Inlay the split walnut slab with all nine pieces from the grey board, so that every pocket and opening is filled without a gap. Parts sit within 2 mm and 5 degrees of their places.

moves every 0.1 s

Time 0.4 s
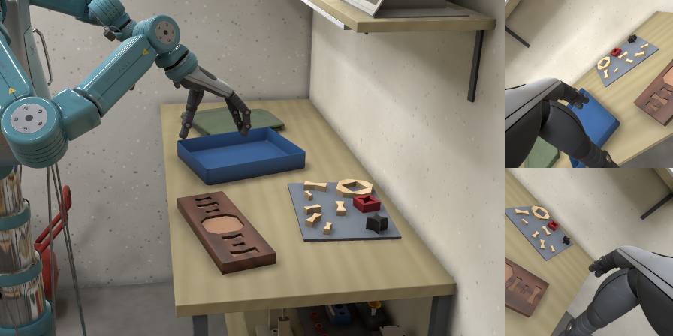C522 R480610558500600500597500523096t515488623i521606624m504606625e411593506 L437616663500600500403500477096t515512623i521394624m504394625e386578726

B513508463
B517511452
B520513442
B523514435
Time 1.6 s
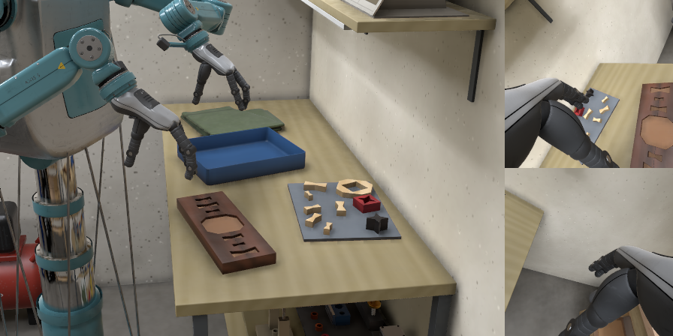C522 R460610514500600500595500468096t515488623i521606624m504606625e372593507 L479616626500600500405500532096t515512623i521394624m504394625e471578705

B513509461
B509506473
B505503485
hold
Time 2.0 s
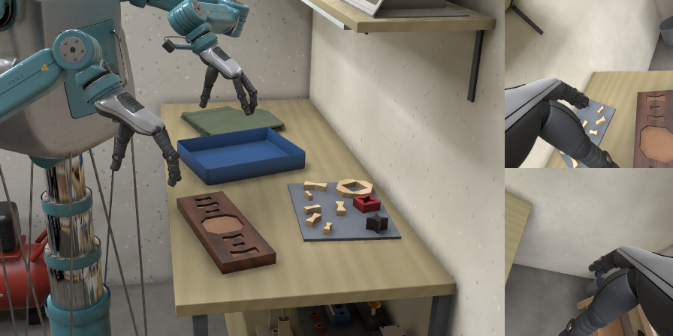C522 R454610508500600500591500459096t515488623i521606624m504606625e366593509 L484616618500600500409500541096t515512623i521394624m504394625e482578698

hold
hold
hold
hold
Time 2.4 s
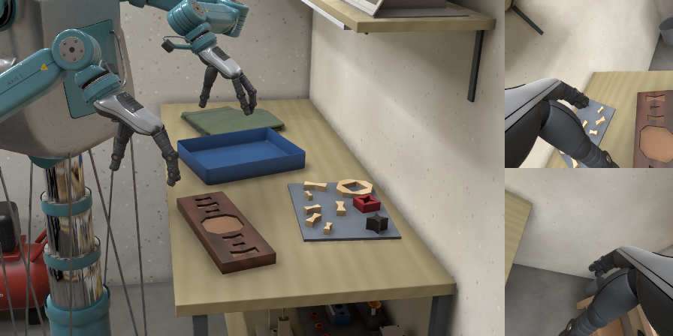C522 R454610508500600500591500460096t515488623i521606624m504606625e366593509 L483616618500600500409500540096t515512623i521394624m504394625e482578698

hold
hold
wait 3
Re502503499 L500499500e501502499
R500499500e503505498 Le502504498
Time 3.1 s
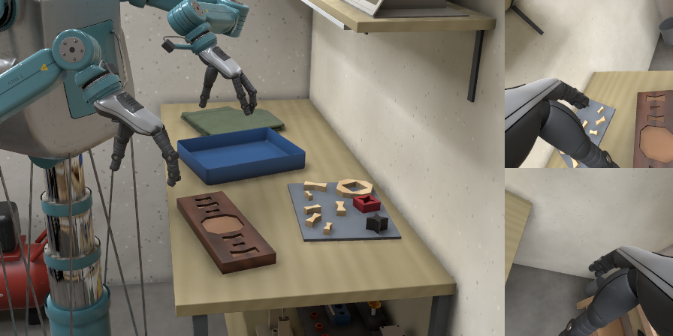C522 R454610508500600500591500460096t515488623i521606624m504606625e367594509 L483616618500600500409500540096t515512623i521394624m504394625e482579698

Re504506497 Le503505498
Re504505497 Le503505498
Re504507497 Le503506497
Re505508497 Le504507497
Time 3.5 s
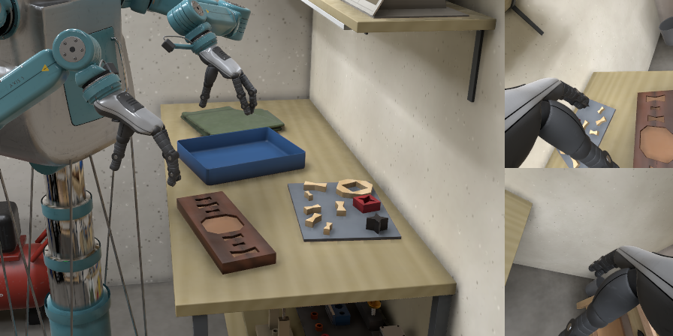C522 R454610508500600500591500460096t515488623i521606624m504606625e368596507 L484616618500600500409500541096t515512623i521394624m504394625e484581697

Re506509496 Le505508496
Re507510496 Le505508496
Re508510496 L500499500e505509495
R500499500e509511495 Le506510494
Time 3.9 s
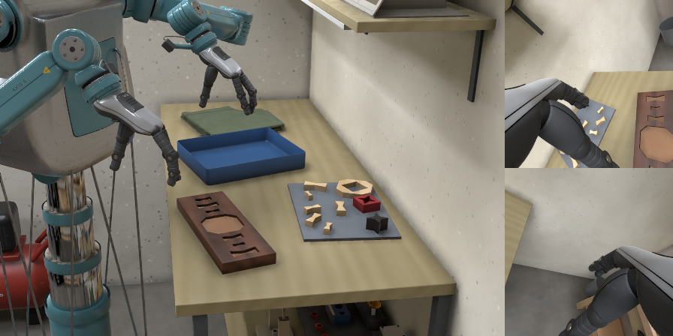C522 R454610508500600500591500460096t515488623i521606624m504606625e371600506 L483616618500600500409500540096t515512623i521394624m504394625e486584695

Re510512495 Le507510494
Re511512495 Le507510493
Re511512495 Le507511493
Re512512495 Le507511492
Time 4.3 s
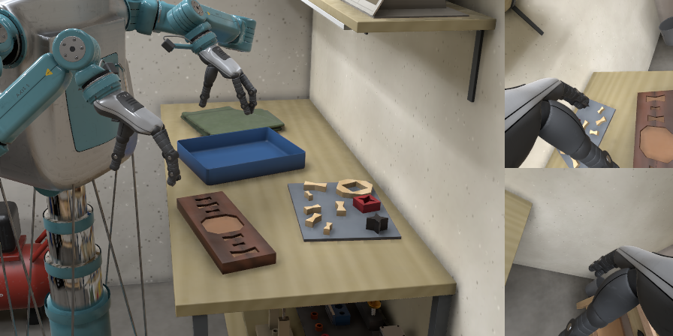C522 R454610508500600500591500460096t515488623i521606624m504606625e375606504 L483616618500600500409500541096t515512623i521394624m504394625e488589693

R500499500e513512495 Le507511492
Re513512495 Le507510491
Re513511495 Le507509491
Re513511495 Le507507492
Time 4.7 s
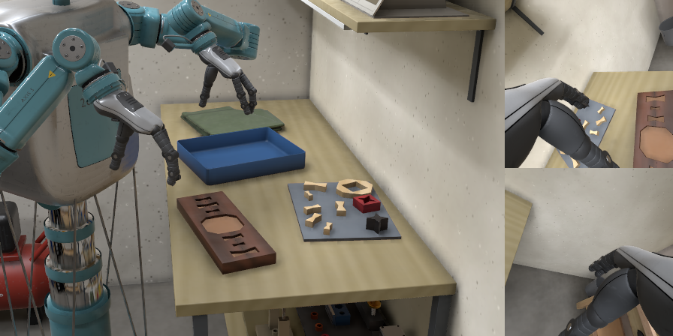C522 R454610508500600500591500460096t515488623i521606624m504606625e381611502 L483616618500600500409500541096t515512623i521394624m504394625e491593689

Re513511495 Le507502495
Re514510496 Le507497497
Re513509495 Le506497497
Re510506494 Le506498497
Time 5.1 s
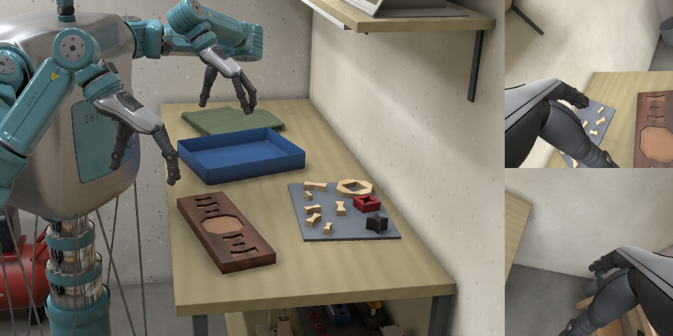C522 R454610508500600500591500460096t515488623i521606624m504606625e386615500 L483616618500600500409500541096t515512623i521394624m504394625e494593688

Re506503492 Le505499497
Re504500491 Le505499497
Re503499491 Le504500497
Re502499492 Le504500498
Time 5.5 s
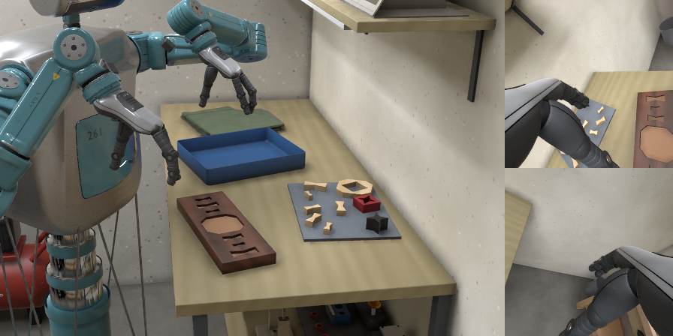C522 R454610508500600500591500459096t515488623i521606624m504606625e389615496 L483616618500600500409500540096t515512623i521394624m504394625e497593686

R500500500e501499493 Le503499498
Re501499493 Le503500498
Re503501494 Le503502497
Re505502495 Le503503497
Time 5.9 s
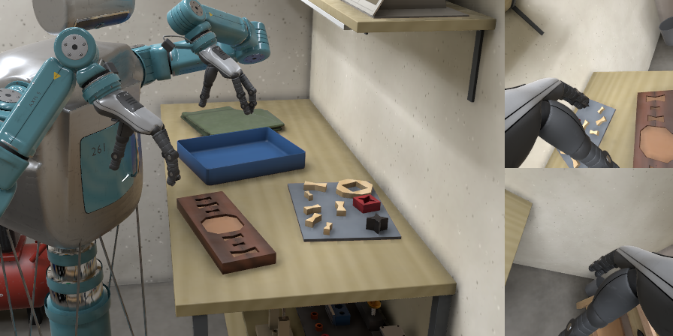C522 R454610508500600500591500459096t515488623i521606624m504606625e390615493 L483616618500600500409500540096t515512623i521394624m504394625e498593686

R500500500e504502496 Le502502498
Re502501497 L500501500e501502499
R500501500e501500497 Le501501499
hold
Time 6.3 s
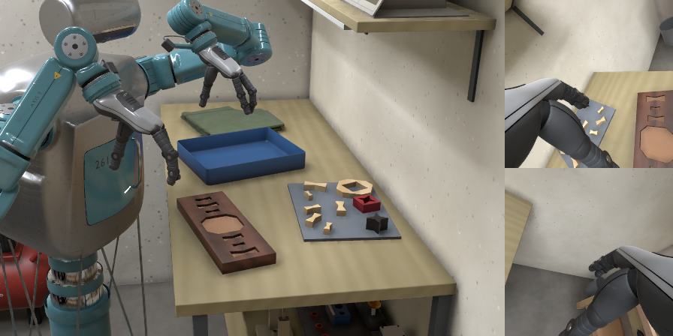C522 R454610508500600500591500460096t515488623i521606624m504606625e391615492 L483616618500600500409500541096t515512623i521394624m504394625e498594685

Re501501498 Le501502499
hold
hold
Re500500500 Le499501501
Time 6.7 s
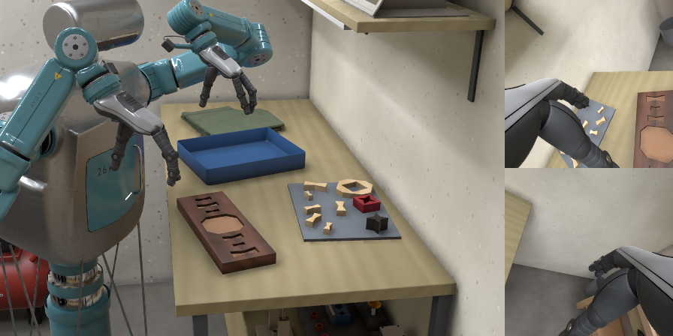C522 R454610508500600500591500459096t515488623i521606624m504606625e391615491 L483616618500600500409500541096t515512623i521394624m504394625e498594685

L500502500
hold
hold
hold
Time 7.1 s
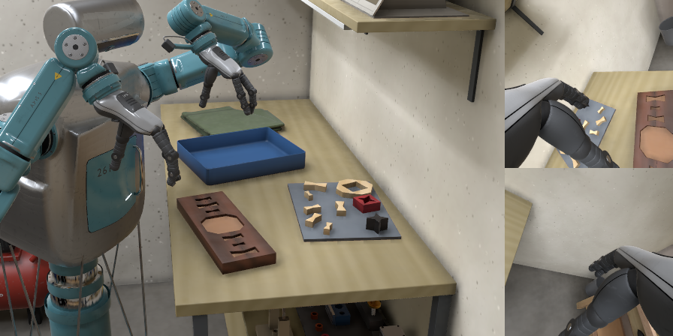C522 R454610508500600500591500459096t515488623i521606624m504606625e391616491 L483616618500600500409500540096t515512623i521394624m504394625e498595685

L509507504500502500500t500498501i500502501m500503500e499504513
L520514508500504500500t500492501i500508501m500508500e498509529
L532521514500506500500t500489501i500511501m500512500e494512545
L539526518500508500500t500488500i500513500m500512500e492523549
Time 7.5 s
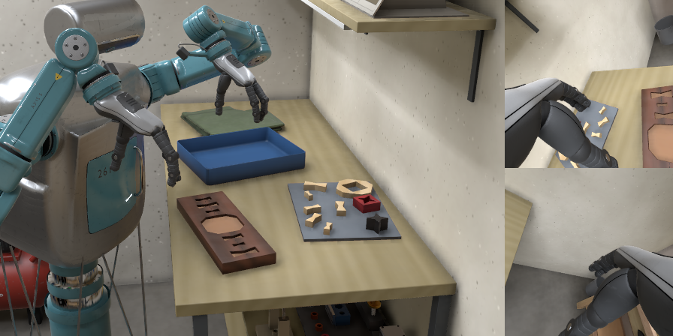C522 R454610508500600500591500460096t515488623i521606624m504606625e392616491 L493622622500600500411500547084t515503624i521404626m504403625e497598695

L542529520499508500500t500488500i500511500m500512500e492532544
L543531520499508499500t500488500i500511500m500512500e490534540
L544531519500508499500t500486500i500512500m500512500e488530536
L544530519500509499500t500487500i500512500m500512500e487527530
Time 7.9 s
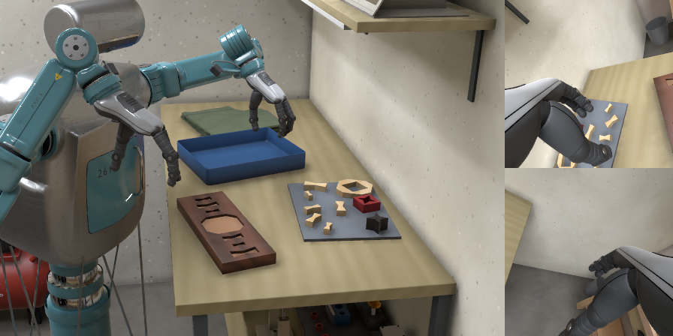C522 R454610508500600500591500460096t515488623i521606624m504606625e391616491 L511635631500600500418500557055t515488624i521419625m504418625e493611712

L543529519500509500500t500489500i500512500m500512500
L543530520500509500500t500491500i500505500m500510500
L544530520499508499500t500498500i500505500m500505500
L544530519499508499500t500498500i500503500m500503500
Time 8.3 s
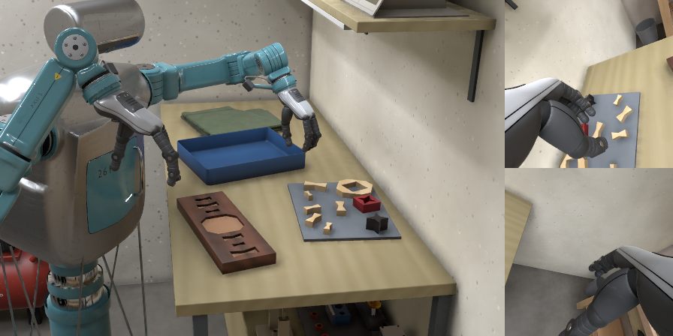C522 R454610508500600500591500460096t515488623i521606624m504606625e392616491 L527646638500600499425501566036t515479624i521427626m504428625e488619721

L543530519500509499500t500501500i500501500m500501500
L543530519500509499500t500492499i500505499m500504499
L543530519500508499500t500498500i500501500m500501500
L543530519500508499500t500495499i500504499m500502499
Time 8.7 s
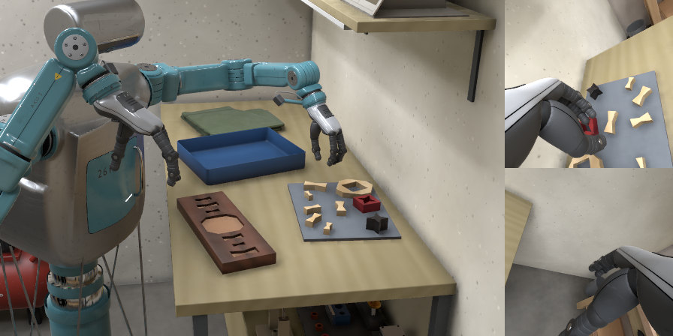C522 R454610508500600500591500460096t515488623i521606624m504606625e392616491 L548660647500600499435501576029t515475624i521431625m504431625e488624722

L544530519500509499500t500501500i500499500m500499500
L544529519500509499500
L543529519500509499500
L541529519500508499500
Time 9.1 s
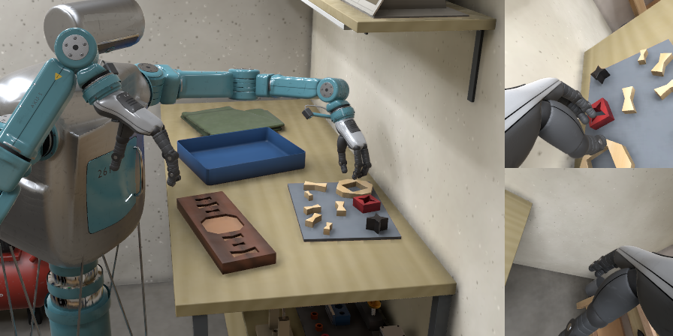C522 R454610508500600500591500460096t515488623i521606624m504606625e392616491 L564671654500600498444502583030t515476624i521430625m504430625e492629714

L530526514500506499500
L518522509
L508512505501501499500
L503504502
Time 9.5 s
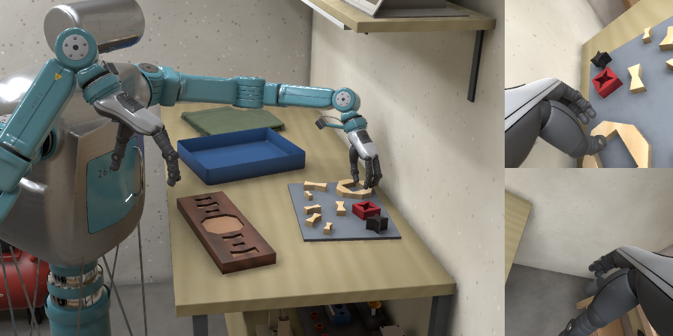C522 R454610508500600500591500460096t515488623i521606624m504606625e392616491 L573680658500600498449502586031t515476624i521430625m504430625e496633705

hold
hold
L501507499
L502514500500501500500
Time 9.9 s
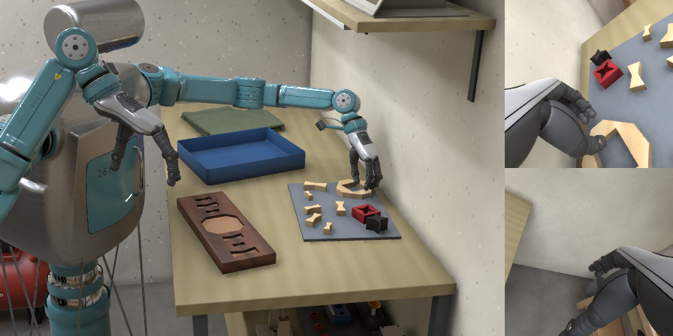C522 R454610508500600500591500460096t515488623i521606624m504606625e392616491 L573682659501600499449502586031t515476624i521430625m504430625e496633705

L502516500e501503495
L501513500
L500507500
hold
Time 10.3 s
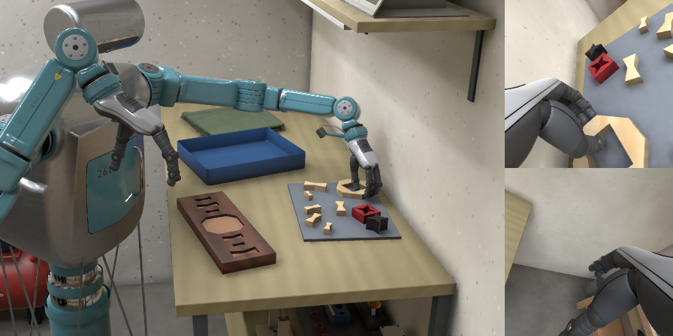C522 R454610508500600500591500460096t515488623i521606624m504606625e392616491 L574686659501600498450502586031t515476624i521430625m504430625e496634703

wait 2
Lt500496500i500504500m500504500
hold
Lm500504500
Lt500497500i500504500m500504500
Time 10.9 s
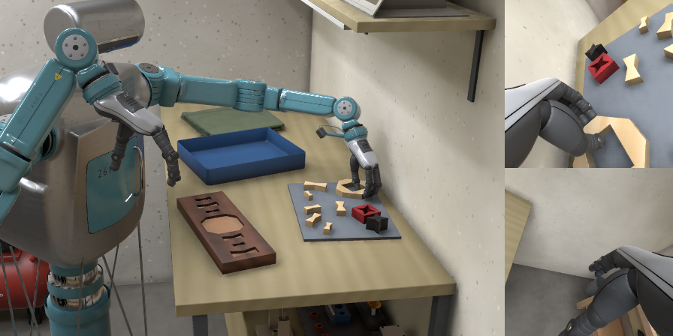C522 R454610508500600500591500460096t515488623i521606624m504606625e392616491 L574686658501600498450502586024t515473624i521434625m504434625e496634703

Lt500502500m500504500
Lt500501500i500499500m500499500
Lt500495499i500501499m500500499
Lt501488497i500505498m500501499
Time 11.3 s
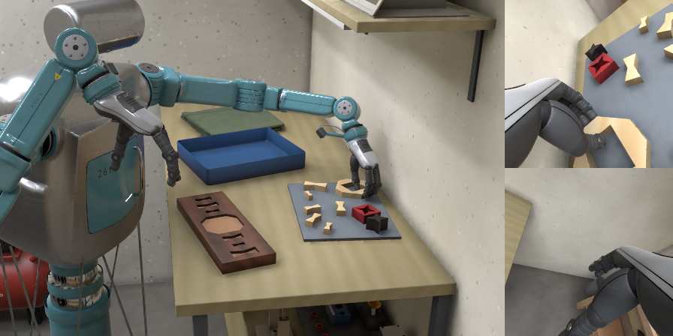C522 R454610508500600500591500460096t515488623i521606624m504606625e392616491 L574686659501600498450502586023t516473624i521435625m504434625e496634703

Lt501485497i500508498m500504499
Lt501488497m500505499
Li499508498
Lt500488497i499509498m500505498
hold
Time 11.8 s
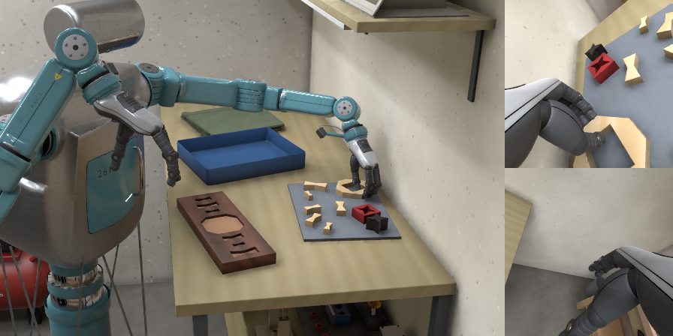C522 R454610508500600500591500460096t515488623i521606624m504606625e392616491 L574686659501600498450502586021t516471624i521435625m504435625e496634703

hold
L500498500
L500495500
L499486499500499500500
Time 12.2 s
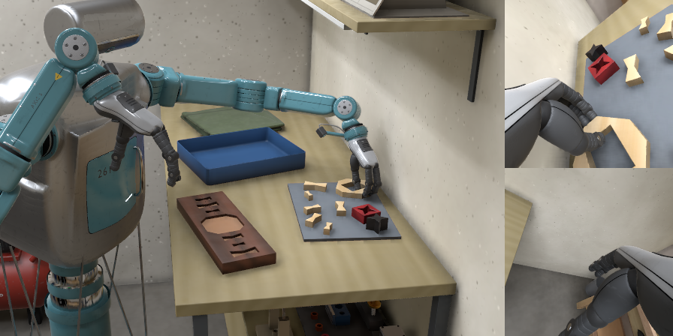C522 R454610508500600500591500460096t515488623i521606624m504606625e392616491 L574686659501600498450502586021t515472624i521436625m504435625e496634704

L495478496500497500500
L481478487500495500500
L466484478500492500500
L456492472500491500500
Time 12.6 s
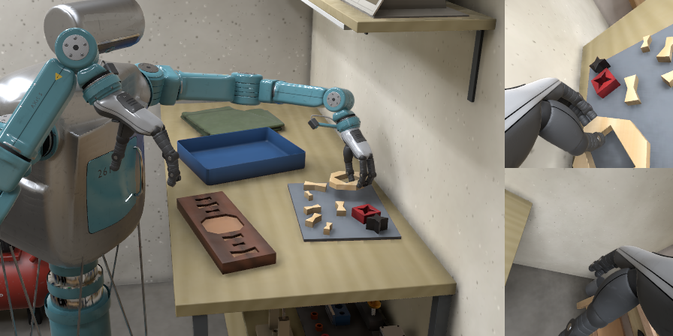C522 R454610508500600500591500460096t515488623i521606624m504606625e392616491 L566678654501600499443502582021t515472624i521436625m504435625e493631712

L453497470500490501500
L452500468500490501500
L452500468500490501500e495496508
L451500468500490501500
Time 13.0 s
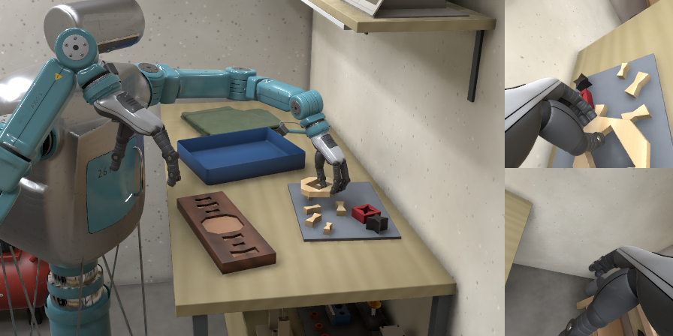C522 R454610508500600500591500460096t515488623i521606624m504606625e392616491 L547677641501600500432501573021t515472624i521436625m504435625e489630719

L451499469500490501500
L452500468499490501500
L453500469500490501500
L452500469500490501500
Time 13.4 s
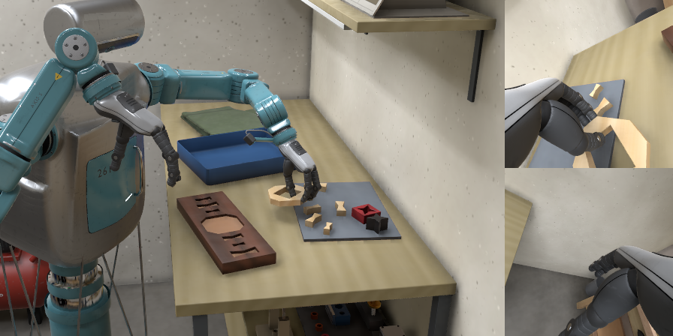C522 R454610508500600500591500460096t515488623i521606624m504606625e391616491 L526677627501600500422501563021t515472624i521436625m504435625e491631715

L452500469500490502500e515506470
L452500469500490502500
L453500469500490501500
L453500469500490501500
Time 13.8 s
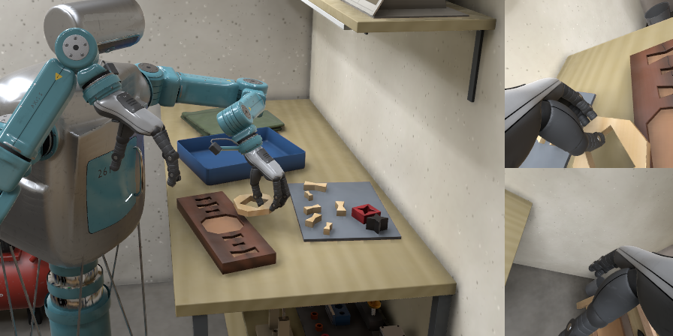C522 R454610508500600500591500460096t515488623i521606624m504606625e392616491 L509677616500600500415500552021t515472624i521436625m504435625e498635700

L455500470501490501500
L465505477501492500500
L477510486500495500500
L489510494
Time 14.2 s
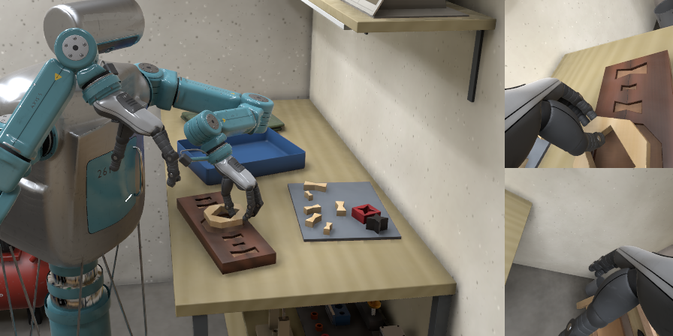C522 R454610508500600500591500460096t515488623i521606624m504606625e392616491 L491679604500600500409500540021t515472624i521436625m504435625e500641680

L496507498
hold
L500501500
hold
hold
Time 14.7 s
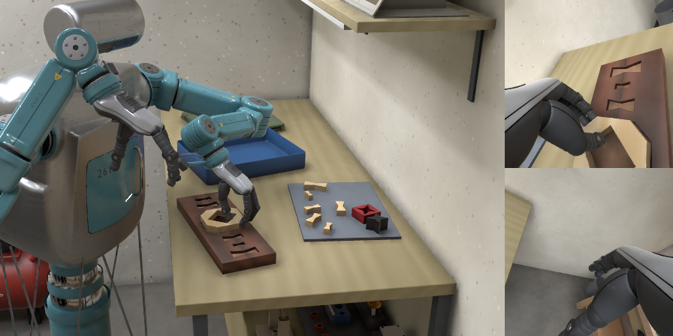C522 R454610508500600500591500460096t515488623i521606624m504606625e392616491 L490681604499600500408500540021t515472624i521436625m504435625e500642680

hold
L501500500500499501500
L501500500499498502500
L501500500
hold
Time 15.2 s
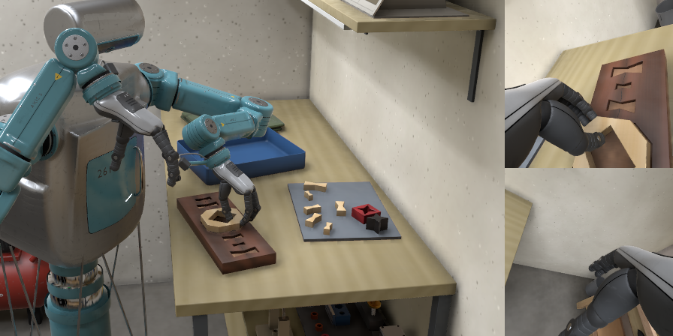C522 R454610508500600500591500460096t515488623i521606624m504606625e392616491 L490681604498600499408498539021t515472624i521436625m504436625e499642680

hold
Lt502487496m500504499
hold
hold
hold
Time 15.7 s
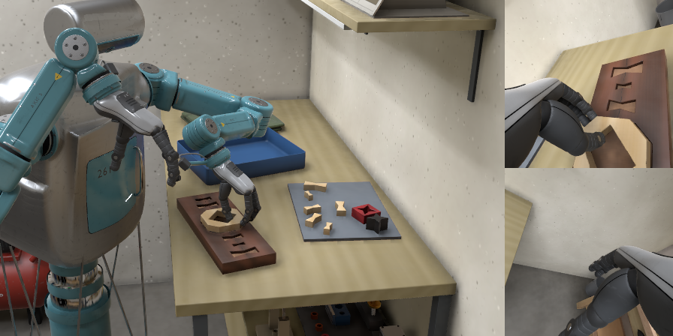C522 R454610508500600500591500460096t515488623i521606624m504606625e392616491 L491681604498600499408498539021t516472624i521436625m504436625e499642680

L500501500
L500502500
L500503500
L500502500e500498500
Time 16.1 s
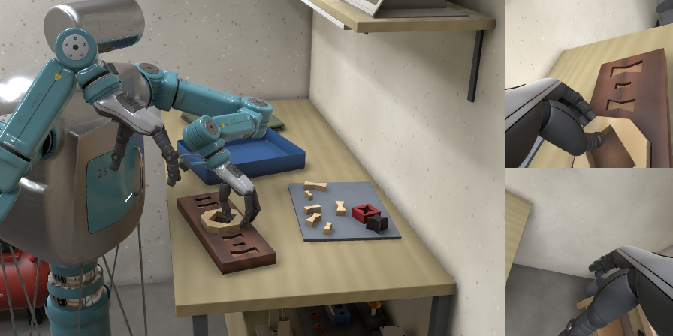C522 R454610508500600500591500460096t515488623i521606624m504606625e392616491 L491682604498600499408498539021t516472624i521436625m504436625e499643680

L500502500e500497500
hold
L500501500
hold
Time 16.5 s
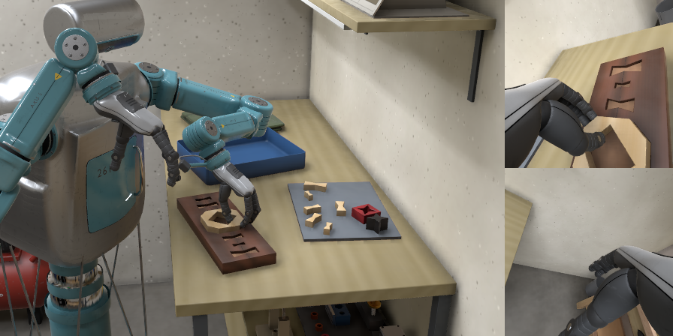C522 R454610508500600500591500460096t515488623i521606624m504606625e391616491 L491682604498600499408498539021t516471624i521436625m504436625e499642680

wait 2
Lt500494499i500504499m500502500
L500499500t500501500i500501500m500501500
Li500499500m500499500
Lt500501500i500498500m500498500
